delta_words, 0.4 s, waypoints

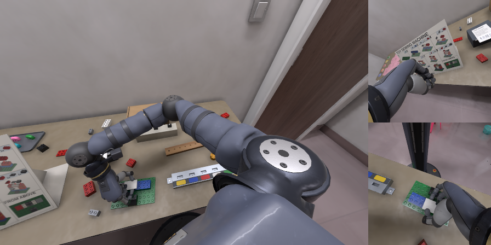R -198 518 157, 33 87 36, 18 32 -93, 17, tips 17 23 110, 19 64 106, 6 46 63, -10 43 56, -22 42 51. L -499 285 -64, 0 100 0, 67 0 -74, 0, tips 15 -41 124, 23 -50 125, 6 -49 125, -10 -41 60, -22 -40 55. Base. Head -42 46. Camera 550, 0 72 70, 100 0 0

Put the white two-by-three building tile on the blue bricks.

R down 1 tipaway 1 open 8t500494500i500505500m500500500r500500500l500500500 L up 1t500497499i500502499m500501499r500500499l501500499 B500500500
